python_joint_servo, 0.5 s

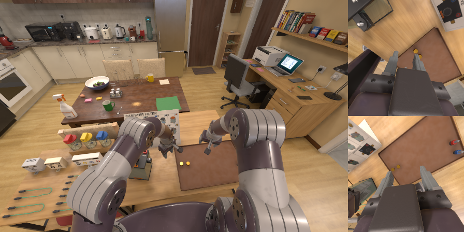R joints 12 -6 55 96 1 16 10, 434 -268 1050, 31 -6 -95, -38 -92 -6, 74. L joints -30 36 34 75 -2 31 69, 456 -37 954, 6 -2 -100, 61 -79 5, 42. Torso joints 808. Base. Camera 24 -13 1688, 72 -10 -69, -14 -99 0
right.servo_j([0.211, -0.098, 0.964, 1.672, 0.017, 0.280, 0.170])
right.gripper.move(0.074)
left.servo_j([-0.525, 0.637, 0.591, 1.304, -0.028, 0.544, 1.206])
left.gripper.move(0.042)
torso.move(0.808)
base.move(0.000, 0.000, 0.000)

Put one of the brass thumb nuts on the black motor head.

right.servo_j([0.410, -0.047, 0.965, 1.567, -0.010, 0.342, 0.204])
left.servo_j([-0.660, 1.192, 0.352, 0.900, 0.000, 0.689, 1.907])
torso.move(0.809)
